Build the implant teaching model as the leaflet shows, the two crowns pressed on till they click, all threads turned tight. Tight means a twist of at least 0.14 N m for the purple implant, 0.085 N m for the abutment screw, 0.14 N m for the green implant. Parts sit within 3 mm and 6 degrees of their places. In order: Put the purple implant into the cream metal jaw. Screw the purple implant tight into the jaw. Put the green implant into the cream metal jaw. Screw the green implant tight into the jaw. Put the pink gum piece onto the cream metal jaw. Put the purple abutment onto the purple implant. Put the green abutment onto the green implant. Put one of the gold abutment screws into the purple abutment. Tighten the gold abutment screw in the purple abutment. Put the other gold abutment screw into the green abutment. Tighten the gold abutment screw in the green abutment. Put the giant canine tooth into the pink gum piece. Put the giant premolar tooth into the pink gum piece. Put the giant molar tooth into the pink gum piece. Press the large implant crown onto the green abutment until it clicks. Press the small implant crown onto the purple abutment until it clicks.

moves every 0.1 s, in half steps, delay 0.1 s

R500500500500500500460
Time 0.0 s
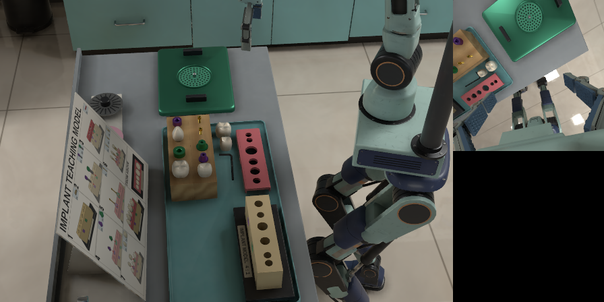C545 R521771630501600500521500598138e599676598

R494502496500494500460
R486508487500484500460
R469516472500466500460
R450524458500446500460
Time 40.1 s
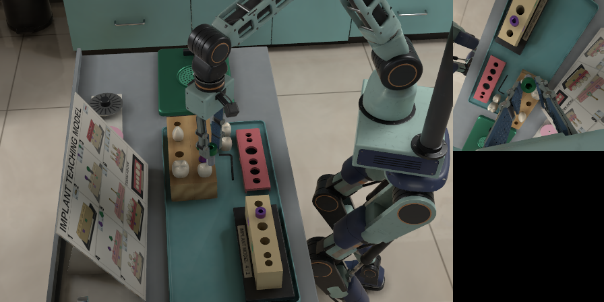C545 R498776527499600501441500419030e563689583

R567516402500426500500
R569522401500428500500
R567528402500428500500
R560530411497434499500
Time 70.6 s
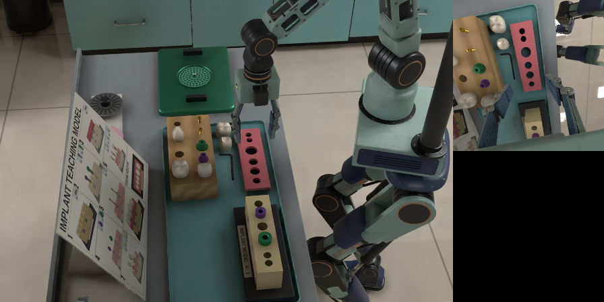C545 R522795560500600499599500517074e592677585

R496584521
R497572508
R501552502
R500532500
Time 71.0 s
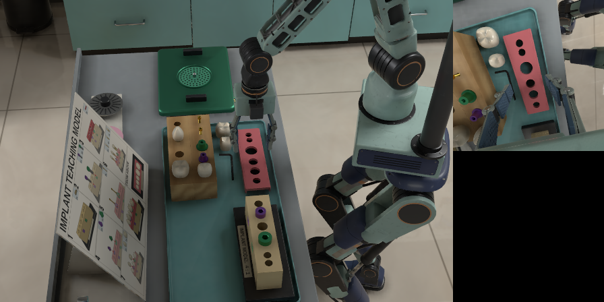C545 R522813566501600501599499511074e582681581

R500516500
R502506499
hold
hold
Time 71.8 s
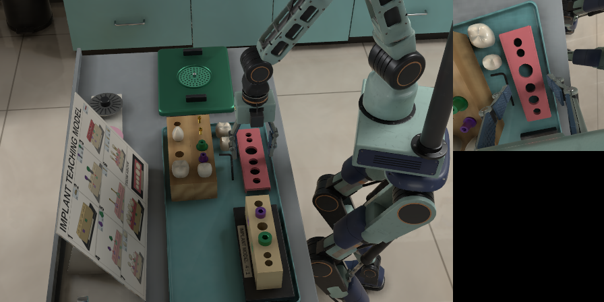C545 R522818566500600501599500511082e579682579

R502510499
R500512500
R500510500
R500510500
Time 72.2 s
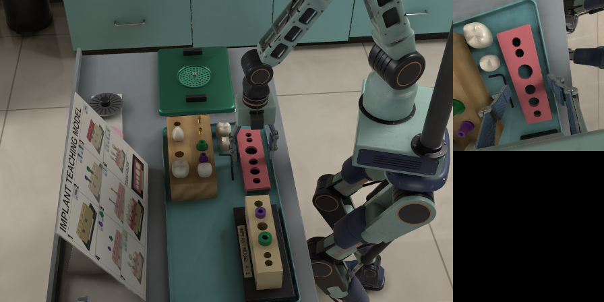C545 R522820566500600500599500510082e578682579

R500508500
R500506500
hold
hold
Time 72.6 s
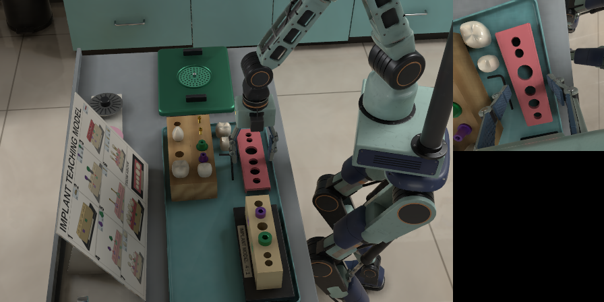C545 R522822566500600500599500510082e576683579

hold
R500500500500500500460
R500500500500500500460
R500500500500500500460
R500500500500500500460
R500500500500500500460
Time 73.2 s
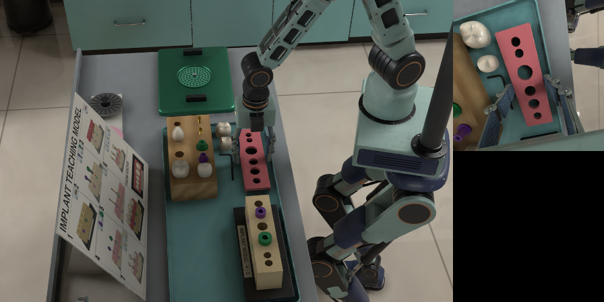C545 R522821566500600500599500510065e576683579

R500500500500500500490
R500494500500500500490
R500484500500500500490
R500464500
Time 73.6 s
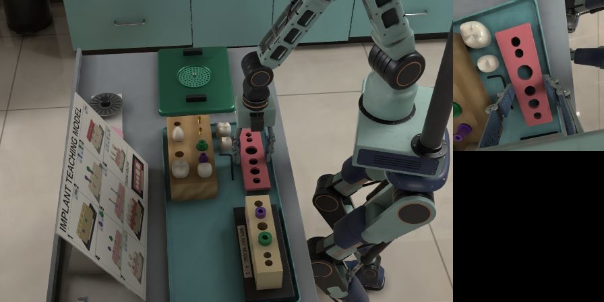C545 R522821566500600500599500510065e577683579

R500440500
R500418500
R500400500
R501398497501496497500
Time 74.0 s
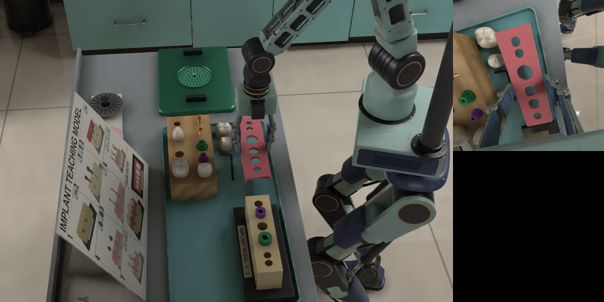C545 R522809566499600500599501510065e586679582

R502410488501486497500
R502432473502468499500
R501452456500446500500
R502472438500426500500
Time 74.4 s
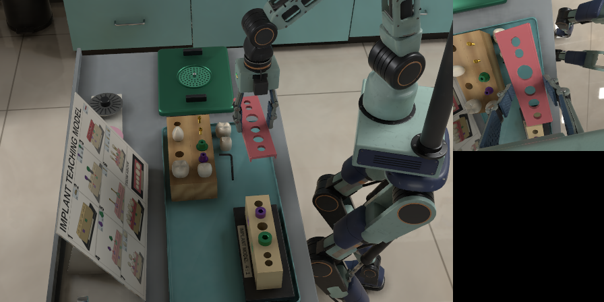C545 R523789564500600500597500523065e596676587

R502488423500408500500
R503496416502400499500
R503498414500398500500
R503498416500396500500
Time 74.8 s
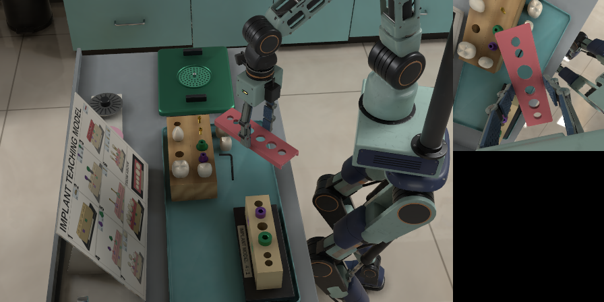C545 R523785548500600501562499578065e594677584

R503500416500396500500
R503502416498396501500
R502504417498396501500
R503504416500396500500
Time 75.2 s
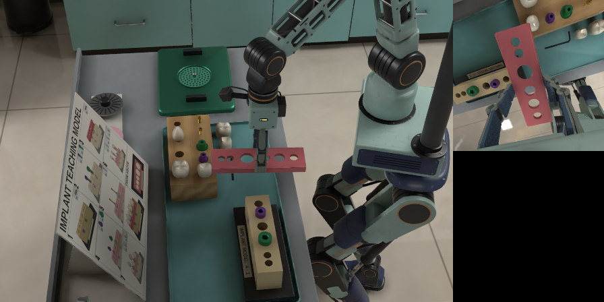C545 R524785529500600501487499599065e588679578

R503506414500394500500
R503512414500394500500
R503516416498396501500
R504524422498406501500
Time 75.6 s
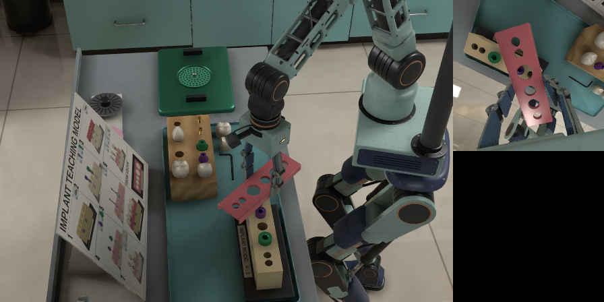C545 R525787510500600501419500558065e579684570

R502534434498420501500
R501540452498438501500
R500538470498460501500
R502530484498480501500
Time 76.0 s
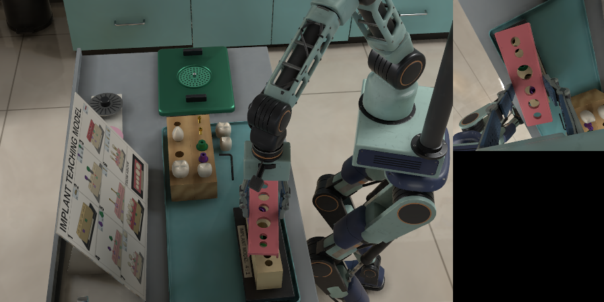C545 R526794496500600500400500500065e570690563

R499520494
R500512500500498500500
hold
hold
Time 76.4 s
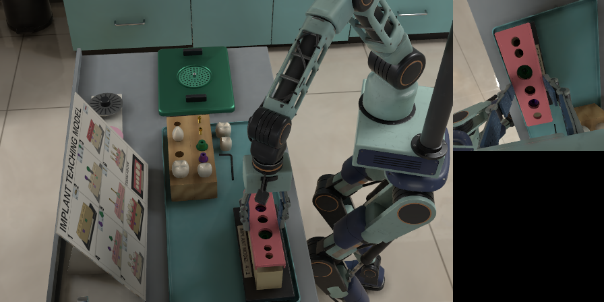C545 R526799493500600500401500490065e568692561

R500498500
hold
R500502500
R500506500
R501510502
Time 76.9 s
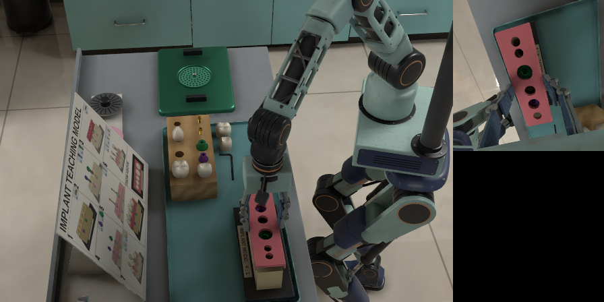C545 R526800493500600500401500490065e568692561

R501512502500502500500
R501514502
R500500500500500500500
hold
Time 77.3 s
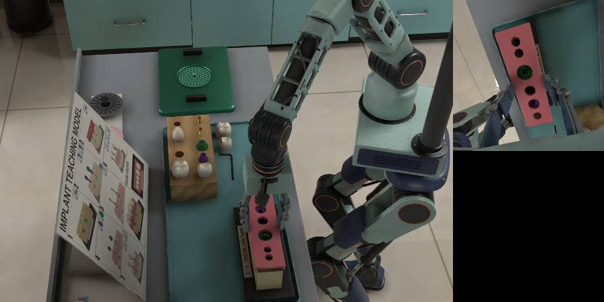C545 R526801493500600500400500490065e568693561

hold
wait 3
R501496502
R501492502
R500490500
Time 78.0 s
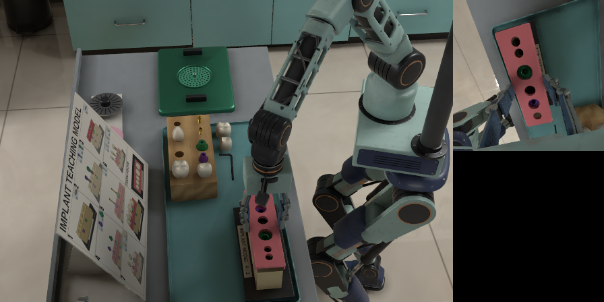C545 R526800494500600500400500490065e568692561

R500492500
R500494500
hold
hold
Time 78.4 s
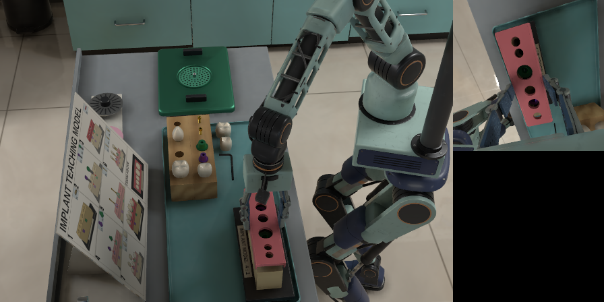C545 R526799494500600500400500490065e568692561

hold
R500502500
R499508498
R499510498
R500510500
R501510502
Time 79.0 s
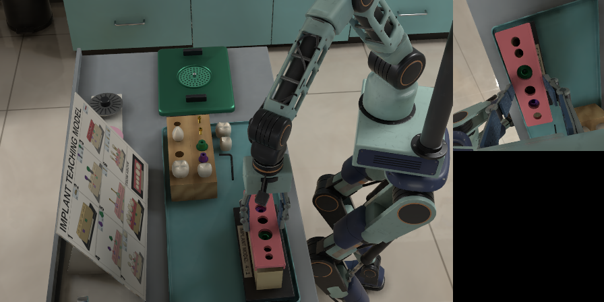C545 R526800493500600500400500490065e568692561

R501514502
R500500500500500500500
hold
hold
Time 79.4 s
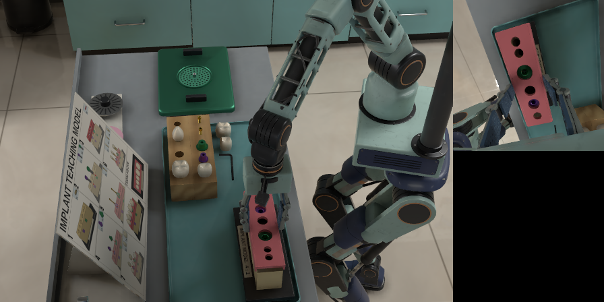C545 R526800493500600500400500490065e568692561

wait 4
R501502502
R501504502
R501506502
hold
hold
hold
R501508502
hold
R503506501
hold
R500508500
R499506498
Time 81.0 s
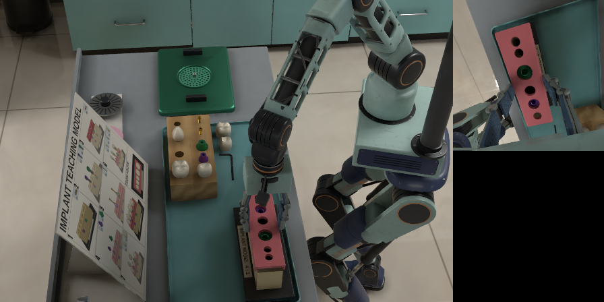C545 R526800493499600500400499490065e568692561

R500506500
R498506501
hold
R496508502
R499508503
R500506504
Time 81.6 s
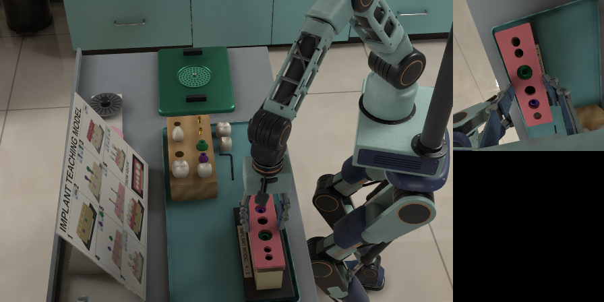C545 R526801493500600500400500490065e568693561

hold
hold
R501504502
R501500502
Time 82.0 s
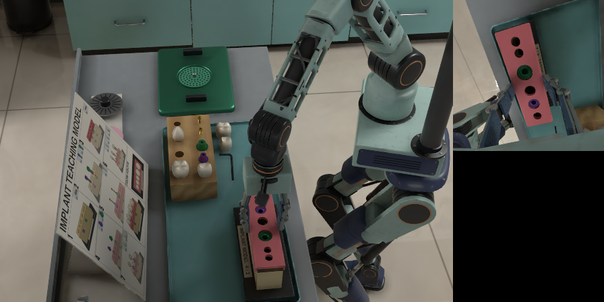C545 R526802494500600499400500490065e568692561

R502504499
R500506500
R500506500
R500504500
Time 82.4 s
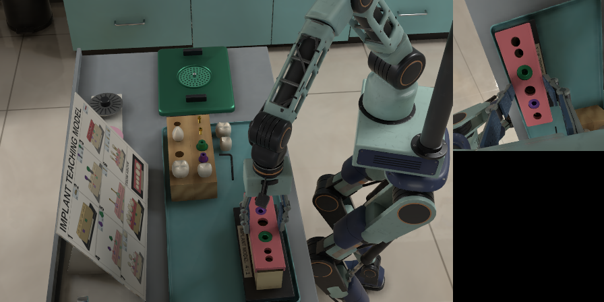C545 R526803494500600500400500490065e568693561

R500506500
R500508500
R500506500
R500506500
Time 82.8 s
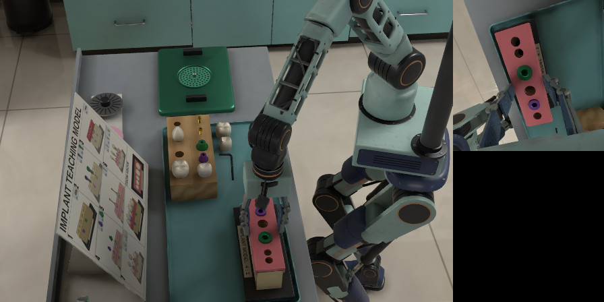C545 R526804494500600500400500490065e567693560

R500508500
hold
R500510500
R500508500499500498500
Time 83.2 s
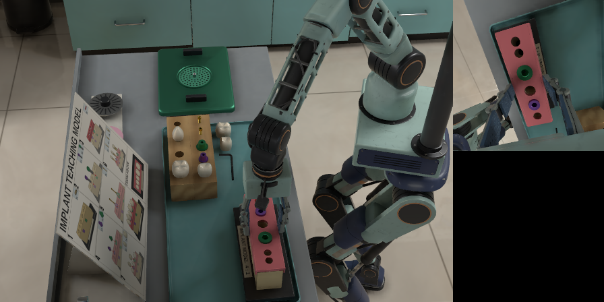C545 R526804494500600500400500490065e567693560

hold
R500506500501500497500
hold
R500500500500500500500
hold
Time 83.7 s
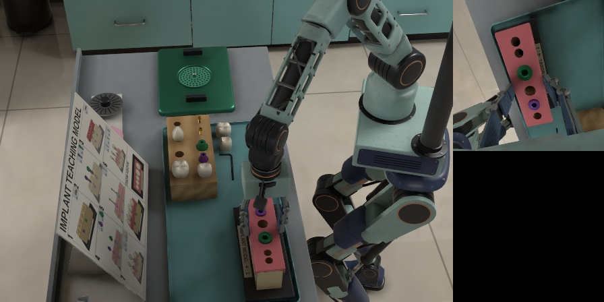C545 R526804494502600500401502490065e566694560

hold
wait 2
R500500500500500500511
hold
hold
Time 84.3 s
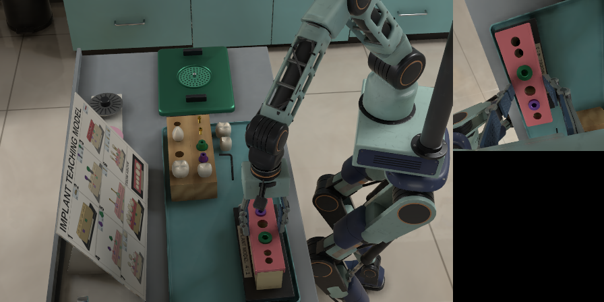C545 R526804494502600500401502490070e566694560

hold
hold
R500492500
R500482500
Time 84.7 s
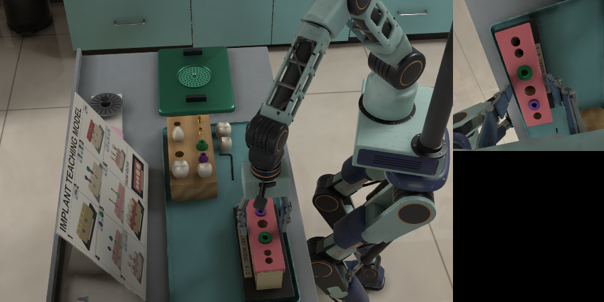C545 R526804494502600500401502490076e566694560

R500462500
R500446500
R496448506
R488464518
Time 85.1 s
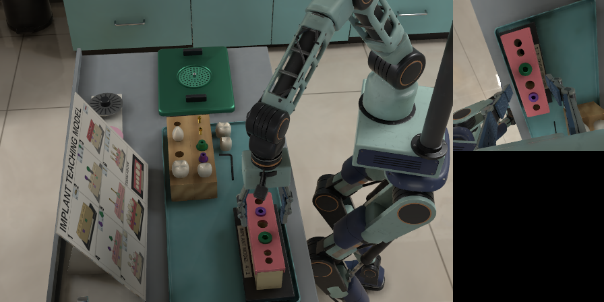C545 R526795494502600500401502490076e568692562

R477478538
R468484557
R459490576
R449492589
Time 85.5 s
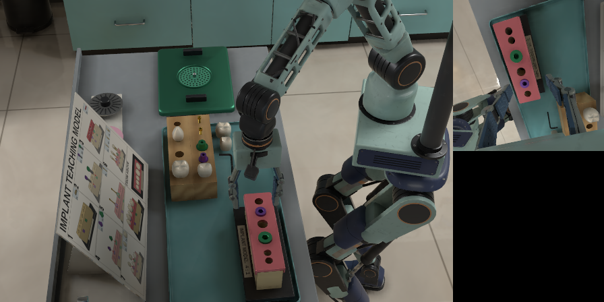C545 R520790504502600500401502490076e570689567

R444494593
R445498595501502502500
R446500593
R447502594
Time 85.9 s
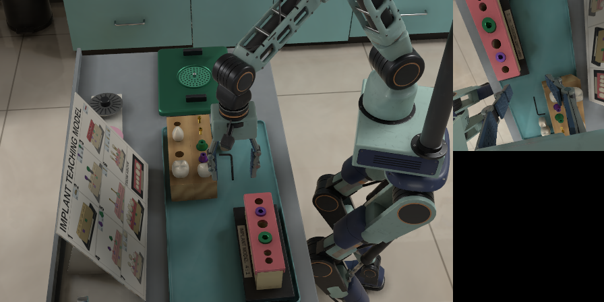C545 R508789524501600499400501491076e570687576

R445504595
R448506592503500501500
R453512583
R462520568
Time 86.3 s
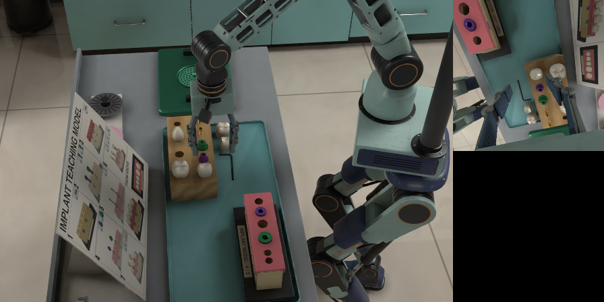C545 R496790544501600500400501491076e567687583

R472530547
R483536527501502502500
R492538512
R498536505
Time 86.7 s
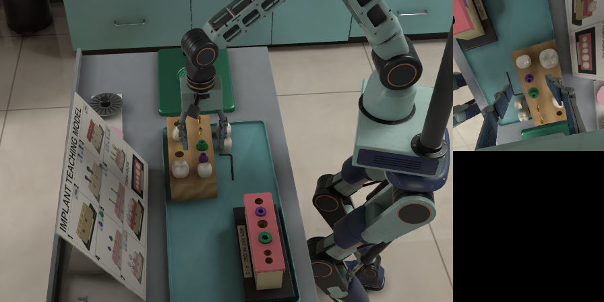C545 R490797553501600500400501492076e563689586

R501526502
R500516500
R500508500
hold
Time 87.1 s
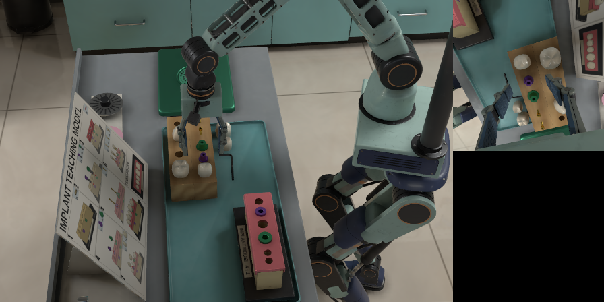C545 R490802554500600500400500492076e560690586

hold
hold
R500504500500498500460
R501510502500496500460
R501520502500496500460
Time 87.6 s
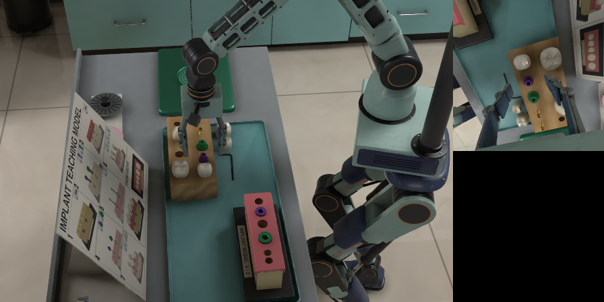C545 R490803554500600500400500491069e560691586

R501526502500498500465
R500522500
R500512500
R500504500
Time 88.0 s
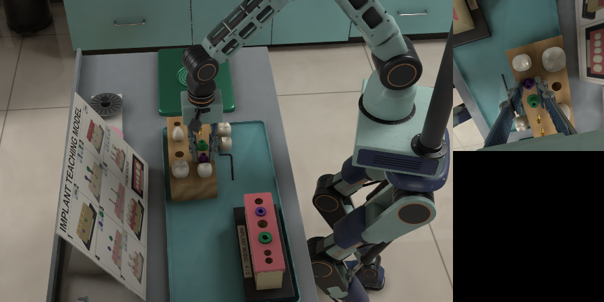C545 R490807554500600500401501489029e558692586

hold
hold
R500500500500500500471
hold
hold
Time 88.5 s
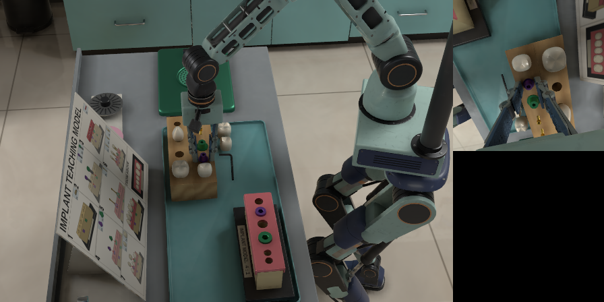C545 R490808554500600500401500489027e558692586

hold
hold
hold
R500498500
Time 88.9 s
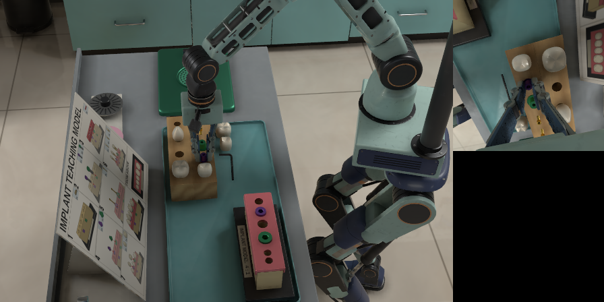C545 R490808554500600500401500489015e558692586

R500490500
R500478500
R500456500
R501436497
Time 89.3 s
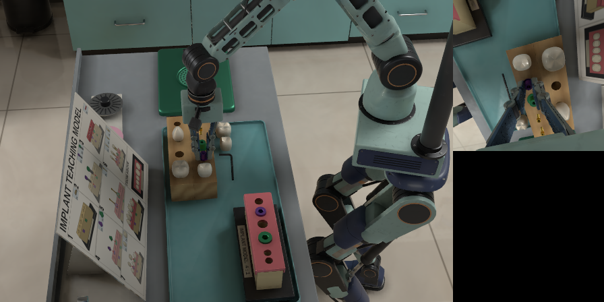C545 R490805554500600500401500489015e559691586

R507428491
R514432481
R525446461
R539464442
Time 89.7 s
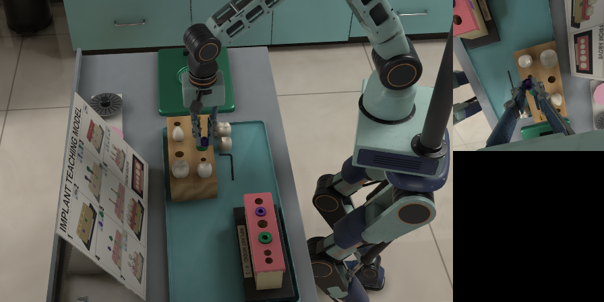C545 R492791552500600500401500489015e565687587

R552482423
R561494413
R565502407
R562506406
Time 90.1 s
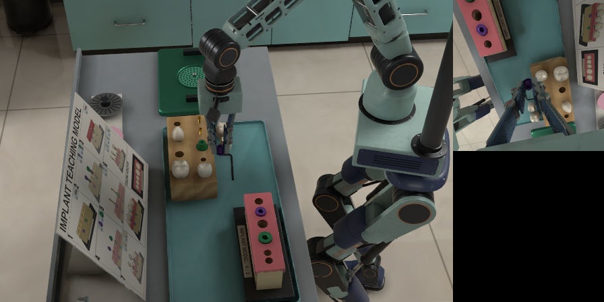C545 R503785536500600501401500489015e571685582

R562512406497500499500
R561516409
R553520421
R544524436
